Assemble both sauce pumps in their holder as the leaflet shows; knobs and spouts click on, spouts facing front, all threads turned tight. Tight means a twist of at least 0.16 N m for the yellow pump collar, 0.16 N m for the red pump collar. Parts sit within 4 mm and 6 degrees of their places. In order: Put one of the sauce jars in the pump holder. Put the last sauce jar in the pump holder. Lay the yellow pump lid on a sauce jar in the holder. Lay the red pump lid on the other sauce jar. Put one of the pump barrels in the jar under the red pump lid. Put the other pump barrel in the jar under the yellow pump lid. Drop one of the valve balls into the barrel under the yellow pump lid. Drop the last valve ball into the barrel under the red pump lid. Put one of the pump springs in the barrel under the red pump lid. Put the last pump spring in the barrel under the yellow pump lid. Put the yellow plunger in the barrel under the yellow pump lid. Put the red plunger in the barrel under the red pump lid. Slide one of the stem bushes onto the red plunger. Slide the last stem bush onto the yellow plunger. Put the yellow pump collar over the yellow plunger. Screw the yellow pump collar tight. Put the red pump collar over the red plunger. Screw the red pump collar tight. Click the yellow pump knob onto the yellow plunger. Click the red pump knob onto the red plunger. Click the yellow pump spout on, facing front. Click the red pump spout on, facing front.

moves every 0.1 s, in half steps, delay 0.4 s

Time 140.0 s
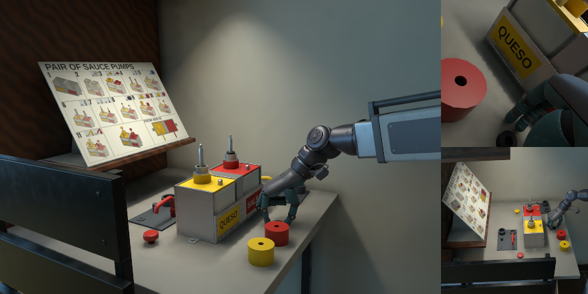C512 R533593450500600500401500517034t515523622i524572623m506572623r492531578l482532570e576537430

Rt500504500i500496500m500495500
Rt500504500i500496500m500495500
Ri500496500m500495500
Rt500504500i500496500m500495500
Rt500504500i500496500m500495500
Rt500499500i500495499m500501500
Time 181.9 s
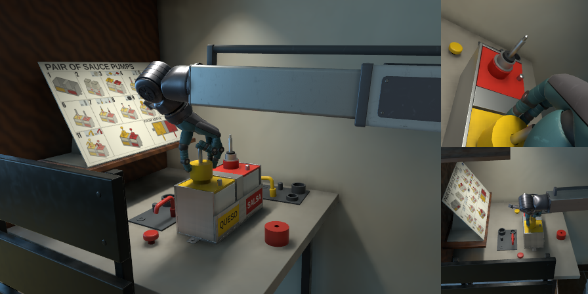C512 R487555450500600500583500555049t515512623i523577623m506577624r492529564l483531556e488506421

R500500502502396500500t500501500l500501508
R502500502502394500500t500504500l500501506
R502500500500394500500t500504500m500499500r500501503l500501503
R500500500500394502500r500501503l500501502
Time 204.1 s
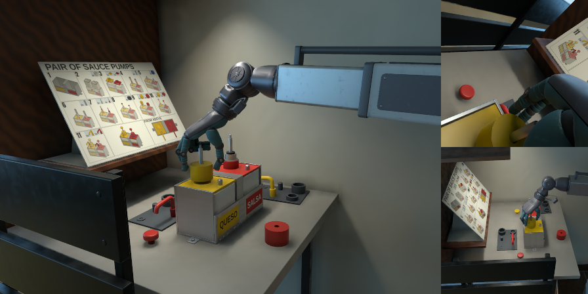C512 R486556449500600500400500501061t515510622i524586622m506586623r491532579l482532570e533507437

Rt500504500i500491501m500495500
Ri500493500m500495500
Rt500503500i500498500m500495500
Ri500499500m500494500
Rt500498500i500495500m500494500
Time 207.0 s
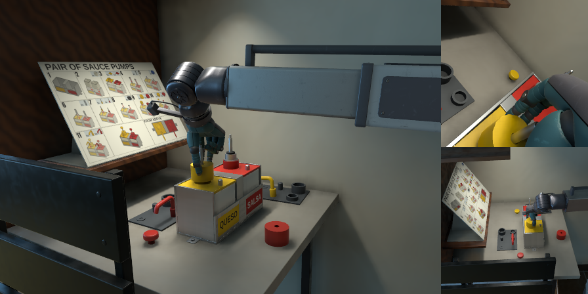C512 R487556450499600500545501589044t506516621i525574623m506577623r492528564l483531557e501507413

hold
hold
R496502502500510500500
R496502502500522500500
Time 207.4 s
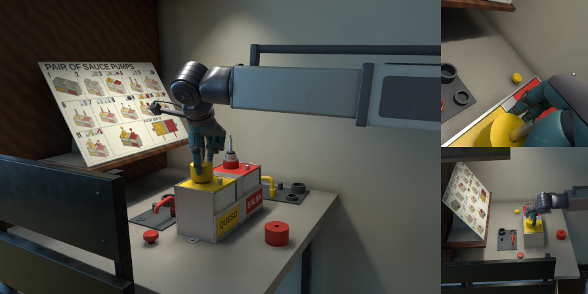C512 R487556450499600500524501597045t514515622i524575623m505575623r492528564l483531557e507507411

R498502502500528500500
R498502502498530500500
R498502504498524498500t514532490m500483495
R500500502500494500500
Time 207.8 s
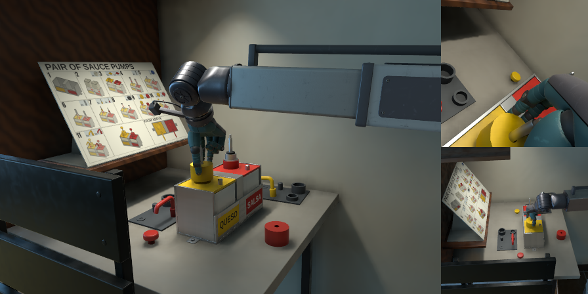C512 R487556450499600500530501595045t512516622i525575623m506576623r492528564l483531557e505507412

Rt519532489i496482496
hold
hold
hold
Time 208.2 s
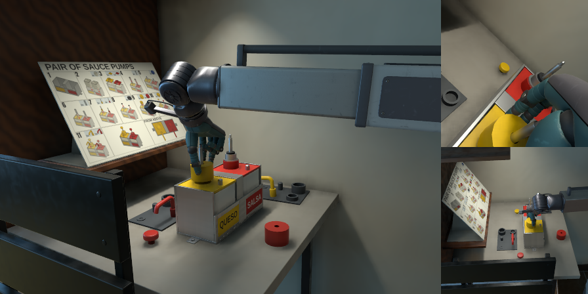C512 R487556450499600500538501592044t509516622i525575623m506576623r492528564l483531557e503507412

R498500502500500500500t517533489m499483494
hold
hold
hold
Rt515527492i496484497m500487496
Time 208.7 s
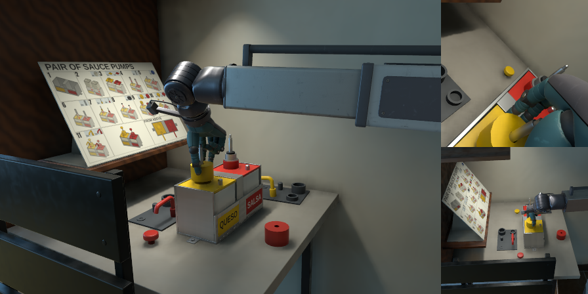C512 R487556450498600500535501594045t511516622i525575623m506576623r492528564l483531557e504507412

R498500502500506500500t506511499i498494500m500495499r500500499l501500500
Rt500499500i500501500m500501500r500500501l501500500
R498500502500502500500r499500500l500500501
Rt501500500i500501500r500500499l500500501
R498498502t502500500m500501500r500500499
R498482502t502498500i500502500m500502500
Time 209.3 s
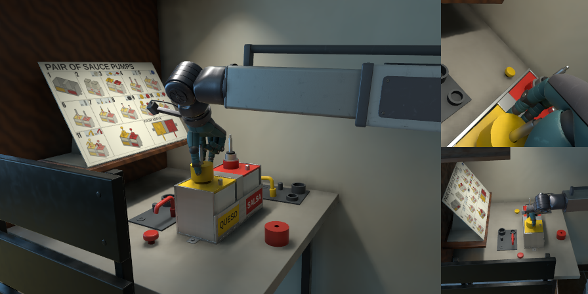C512 R487556450498600500535501594046t511515622i525576623m506577623r492528564l483531556e504507412

R500464502t503494500i500505500m500506500r500500503l500500502
R500444502500502500500t504493499i499509500m500509500r499501506l500499506
R502432500t503494500i499509500m500509500l500501507
R513444495500502498500t502498500m500505500r499502508l500500507
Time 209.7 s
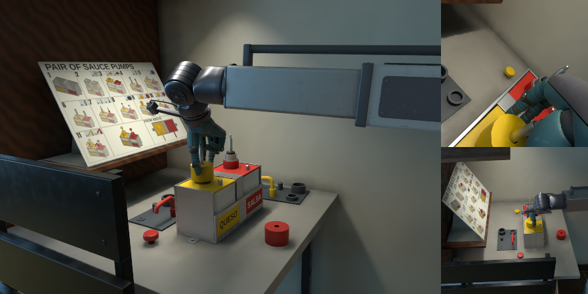C512 R487556450498600500535501594049t510513622i525577623m506578623r492528565l483531557e504506412

R531470489r500502506l500502508
R556518476t500501500
R577562466500496500500r500501503l500502505
R586582461
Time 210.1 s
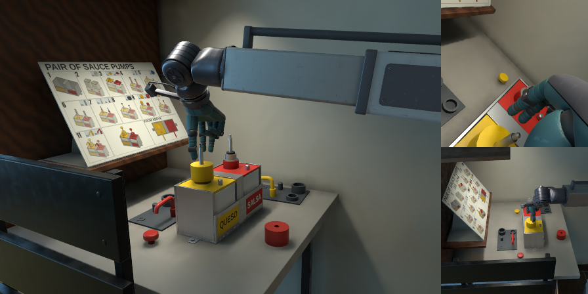C512 R487543450498600500536501593067t515506622i524587623m506588623r492529571l482531562e505494411

R589584462500496498500
R587582463500496498500i499500500l500500501
R585580463500496498500
R583580463500496498500
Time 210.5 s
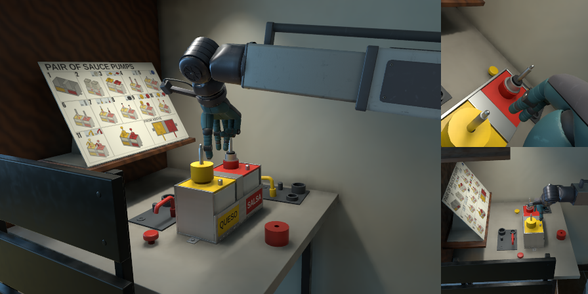C512 R501550443498600500535500594067t515506622i524588623m506589623r492531578l482532569e521503404

R575574466
R550558477498498498500
R523540491
R506522499
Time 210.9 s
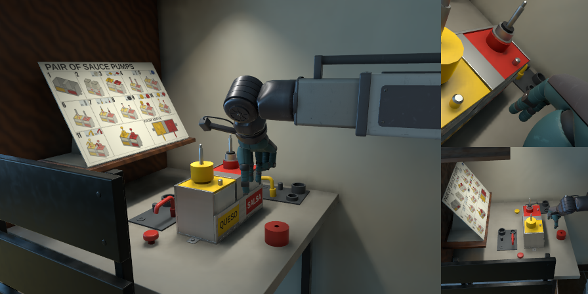C512 R520568434499600501532500595067t515507622i523588623m506589623r492531578l482532570e540519395

hold
hold
hold
hold
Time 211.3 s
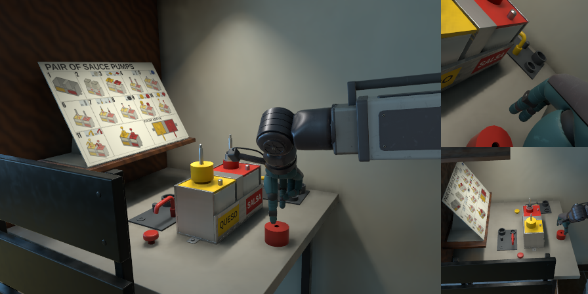C512 R530579430500600500531500595067t515507622i523588623m506589623r492531578l482532570e547526392

R500520504500498500500
R503538506500496500500
R503544506
R500540504
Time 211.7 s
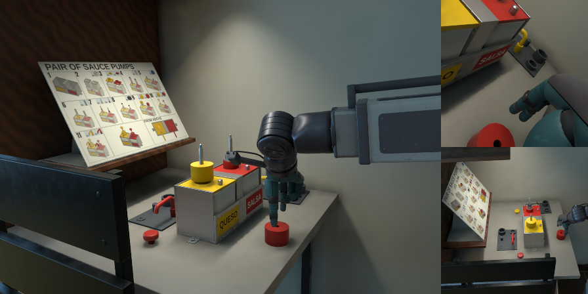C512 R530579430500600500531500595067t515507622i523588623m506589623r492531578l482532570e547526392

R498526502
hold
hold
hold
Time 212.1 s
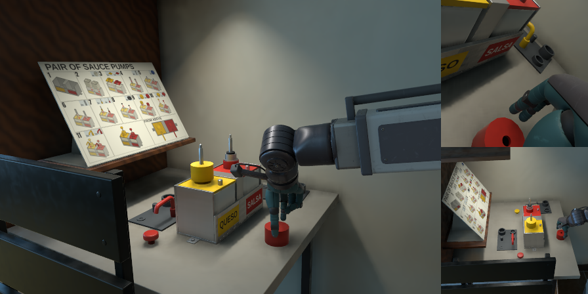C512 R530588431500600500529500596067t515507622i523588623m506589623r492531578l482532570e548533392

Rt500504500i500499500m501497500
Rt500505500i500498500m501495500
Ri500497500m500495500
Rt500503500i500496500m500495500
Ri500496500m500495500
Rt500502500i500496500m500495500
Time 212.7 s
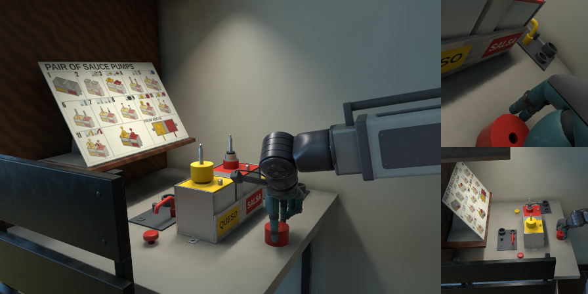C512 R530589431500600500529500596066t515507622i523588623m506588623r492531578l482532570e548534392

Rt500502500i500496500m500495500
Rt500503500i500496500m500495500
Rt500499500i500496500m500500499
Ri500496500m500501500
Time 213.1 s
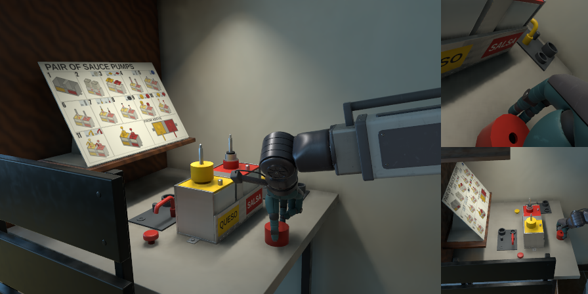C512 R530589431500600500529500596055t515512622i523583623m506581623r492531578l482532570e548534392

Ri500496500
Ri500495500
Rt500502500i500499500m500499500
Rt501513498i500495499m500494498r500499498l501500499
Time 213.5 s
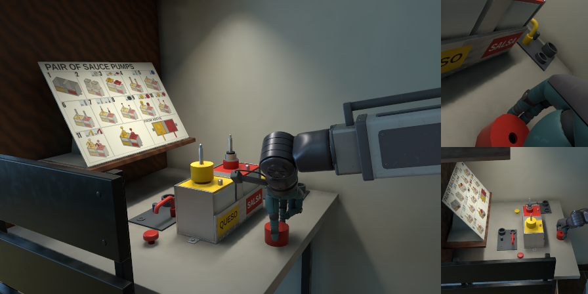C512 R530589431500600500529500596051t515512622i523578623m506579623r492531578l482532570e548534392

Rt501523495i499490498m500489497r500499496l501499496
Rt502529493i499485498m499486497l502499496
R500492500t502526494r500499496l502499496
R500478500t502527493i498483497m500486496r500499496l502500496
R498452502m500487496r500499496l501499496
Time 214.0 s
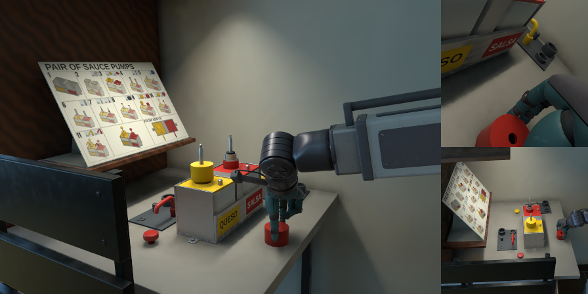C512 R530589431500600500529500596048t515514622i524576623m506578622r492531578l482532570e548534392

R498420504500498500500i498484497r500499496l501499496
R495400509500492500500r500499496l500499496
R490390519502480500500
R482392536502462498500m500488497r500499496
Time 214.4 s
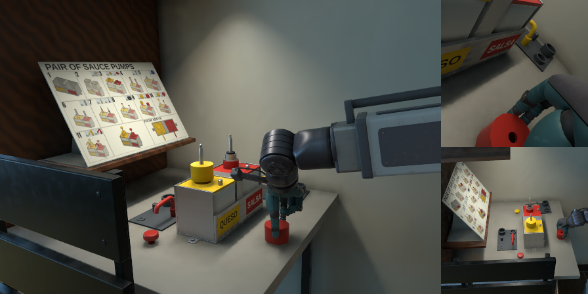C512 R530585430500600500529500596046t515515622i524575623m506576623r492530573l484531564e548529392

R473402553500442498500r500499496l500501498
R467418564500430500500
R465436570500422500500
R465450570502420500500t503528493r500500497
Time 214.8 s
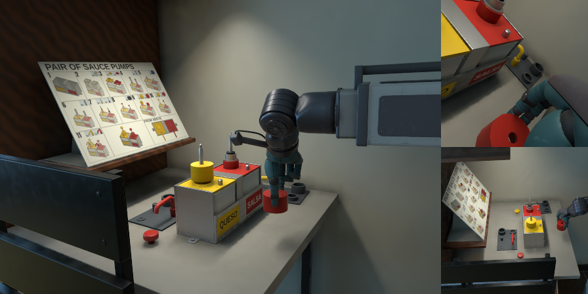C512 R529566432500600500522500598045t515515622i524575623m506576622r492529569l484530559e549516393

R463456570502420502500
R463460572500420502500
R463460572500420500500
R463460572500422500500
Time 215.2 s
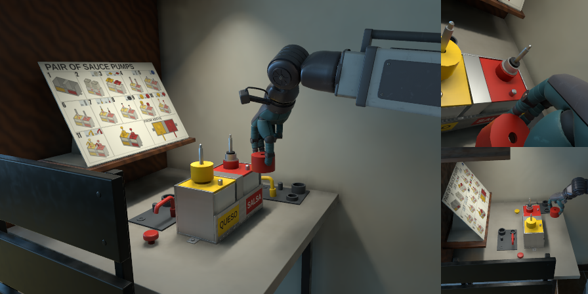C512 R522547447501600499465501594046t515515622i524575623m506576623r492528566l483531557e555499410

R463460572500422502500
R463460572500420502500
R463460570500420502500
R470484558500436500500
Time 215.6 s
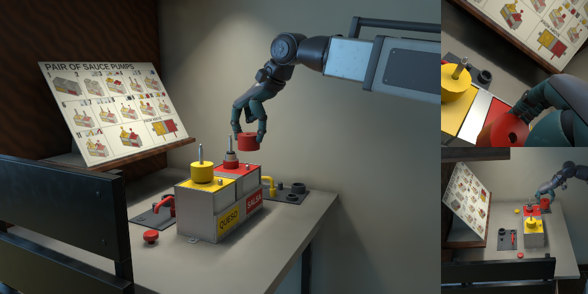C512 R515539459501600500423501563046t515515622i524575623m506576623r492528565l483531557e556493428

R482528534500462500500
R492550515498484500500
R496544504
R498530500
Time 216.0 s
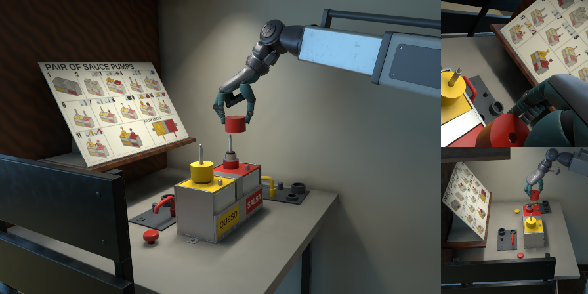C512 R507530475501600501400501508046t515515622i524575623m506576623r492528565l483531557e550484456

hold
R500502500
hold
hold
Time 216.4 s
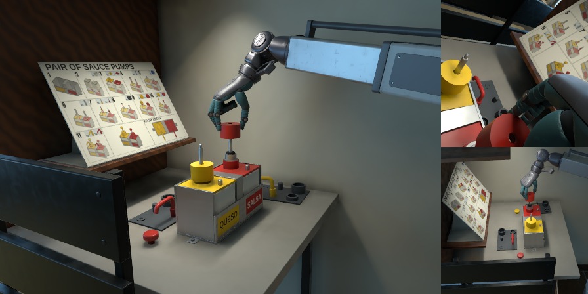C512 R505538479500600500400500490046t515515622i524575623m506576623r492528565l483531557e547492466

R498502500
R498504500
R498506500
R498510500
R498512500
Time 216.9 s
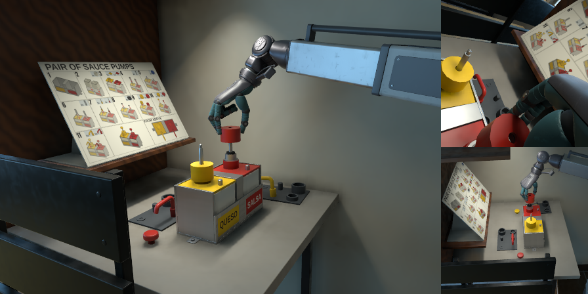C512 R505539479500600500400500491046t515515622i524575623m506576623r492528565l483531557e547492465

R500510500
R500510502
R498510502
R498510500
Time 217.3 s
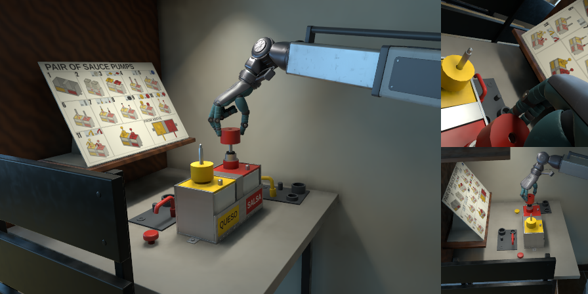C512 R505540479500600500400500491046t515515622i524575623m506576623r492528565l483531557e547493465

R500510500
R500510500
R498510500
R498512500
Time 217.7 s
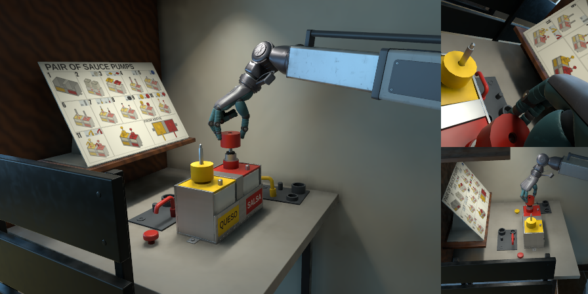C512 R505543479500600500400500491046t515515622i524575623m506576623r492528565l483531557e547495466

R500512500
R500510500t504528492i498484497r500501498
R498510500
R498510500
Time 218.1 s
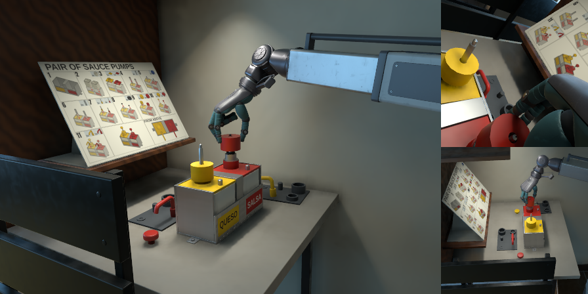C512 R505545479500600500400500491046t515515622i524575623m506576623r492528565l483531557e547497465

R500510500
R500510502
R498510502
R498512500
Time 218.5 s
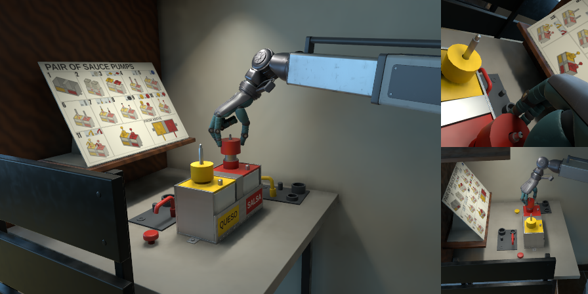C512 R505547479500600500400500491046t516515622i524575623m506576623r492528564l483531557e547499465

R500512500
R500510500
R498510500
R498510500t501527492i498483497m501488497
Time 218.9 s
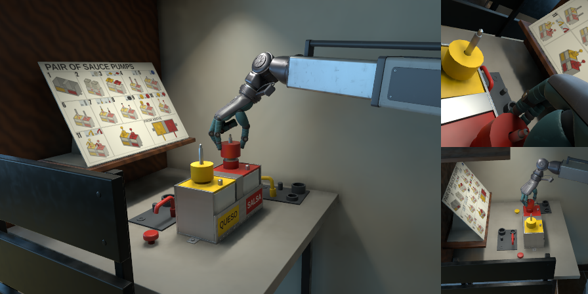C512 R505550479500600500400500491045t516515622i523576623m506576623r492529564l483531557e547502465

R500510500
R498500500
R498498502
hold
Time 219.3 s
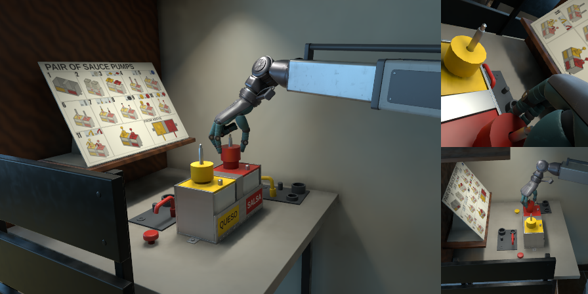C512 R505552479500600500400500491045t516515622i523576623m506576623r492529564l483531557e547504465

hold
hold
hold
hold
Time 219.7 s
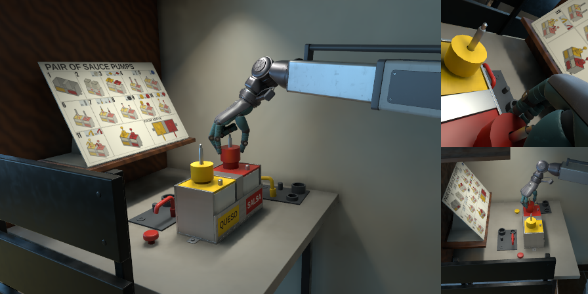C512 R505552479500600500400500491045t515516622i524576623m507577623r492529564l483531557e547504465

hold
hold
hold
hold
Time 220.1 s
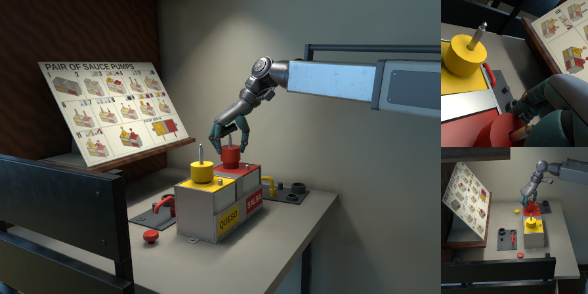C512 R505552479500600500400500491045t515516622i524576623m507577623r492529564l483531557e547504465

hold
hold
hold
hold
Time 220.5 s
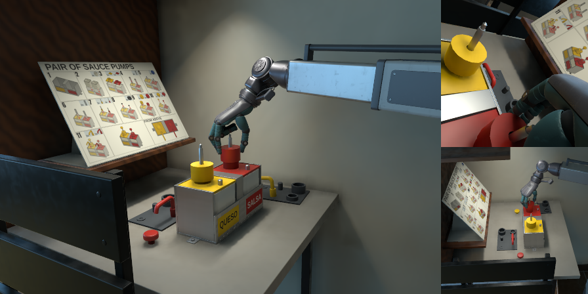C512 R505552479500600500400500491045t515516622i524576623m507577623r492529564l483531557e547504465

R500498500
hold
R498498500
R498498500
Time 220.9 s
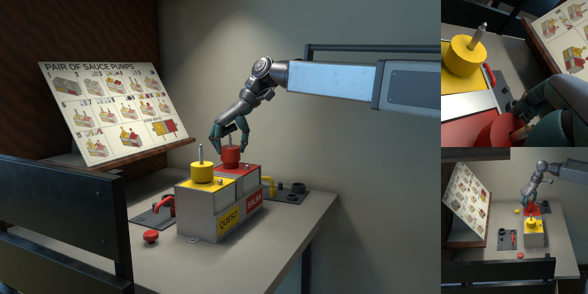C512 R505552479500600500400500491045t515516622i524576623m507577623r492529564l483531557e547504465

R500500502498498500500
R500504502496498500500
R500506502496500500500
R500506502
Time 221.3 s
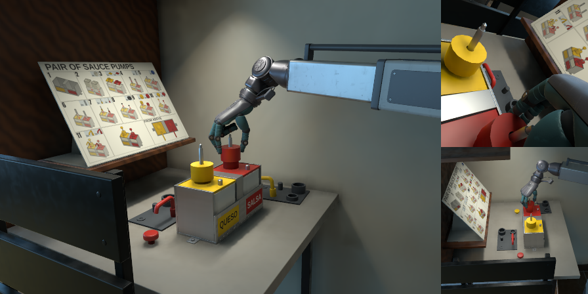C512 R505552479500600500400500491045t515516622i524576623m507577623r492529564l483531557e547503465

R498508502498500500500
R498508502
R500508500
R498500500
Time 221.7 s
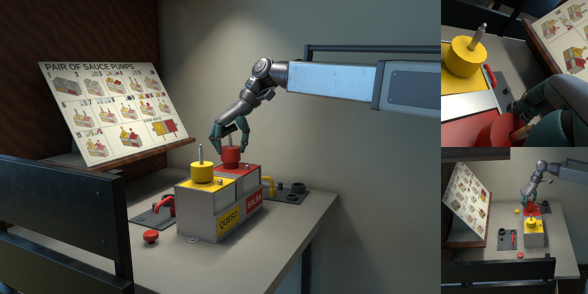C512 R505553479500600498400500490045t515516622i524576623m507577623r492529564l483531557e547504467

hold
hold
R500500500
hold
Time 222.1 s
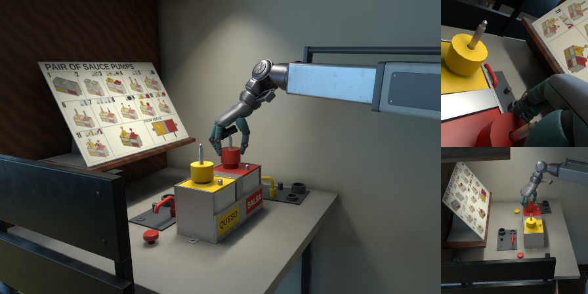C512 R505554480500600497400499490045t515516622i524576623m507577623r492529564l483531557e547505467

hold
R500500500500512500500
R500500500500526500500
R500500500500546500500t504526493i498482497m500487497
R500502500500566500500
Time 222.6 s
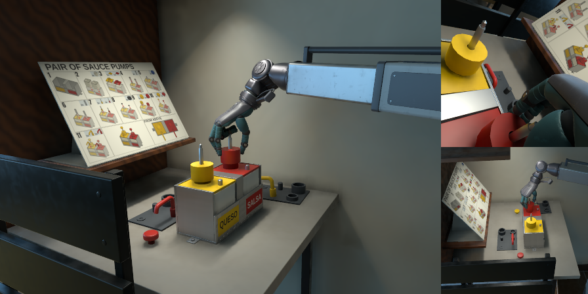C512 R505554480500600497400500490045t515516622i524576623m507577623r492529564l483531557e547505467

R500502500500582502500
R500502500500592502500
R500502500500596500500
R500502500502596500500
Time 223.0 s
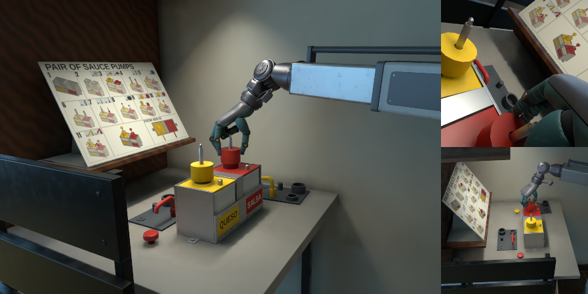C512 R505554480500600497400500510045t514516622i524576623m507577623r492529564l483531557e548505462

R500502498502596500500
R500502498502596500500
R498502500500598500500
R498502500500598500500
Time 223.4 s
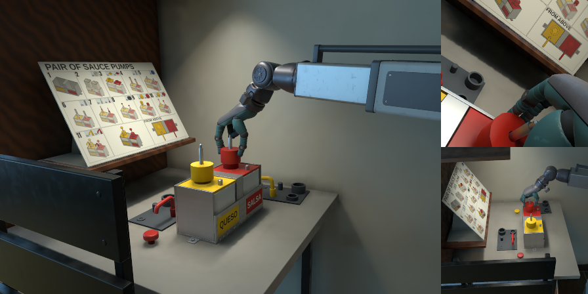C512 R506554480497600497435501576045t515516622i524576623m507577623r492529564l483531557e544505443

R498502500500598498500
R498502500500598498500
R498502498500598498500
R498502498500596498500
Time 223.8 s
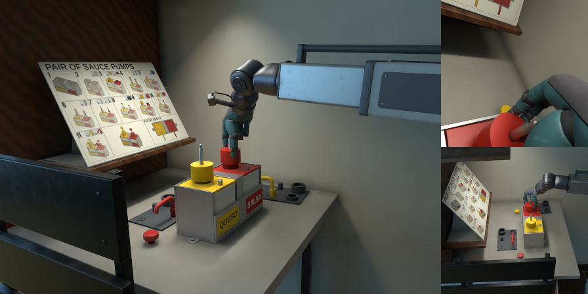C512 R506554479496600500502501600045t515516622i524576623m507577623r492529564l483531557e528505436

R498502500500586498500
R498502500498576500500
R498502500498556500500t505527493i497482497
R498502500498536498500
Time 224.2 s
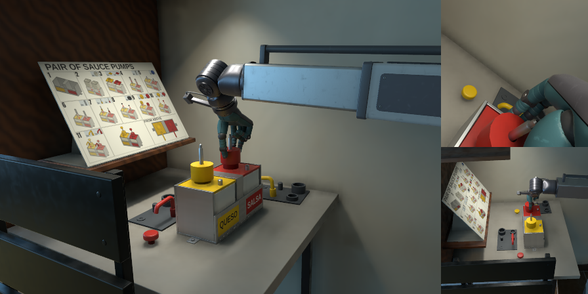C512 R506554479497600502562500579045t515516622i524576623m507577623r492529564l483531557e513505439

R500502500498518498500
hold
hold
R498502502500502500500t502521495i498486498m500491498
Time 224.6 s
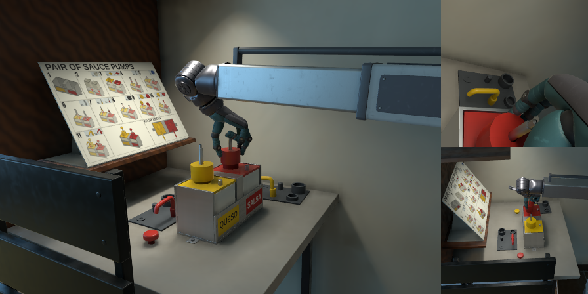C512 R506554479499600504595500532046t515516622i524576623m507577623r492529564l483531557e501505450

R498502502500504500500t500507499i499495499m500497499r500500499
R498502502500502500500t500499500i500501500m500501500r500500501
R500502502500496500500r499500500
R500500502500490500500t501499500r500500499
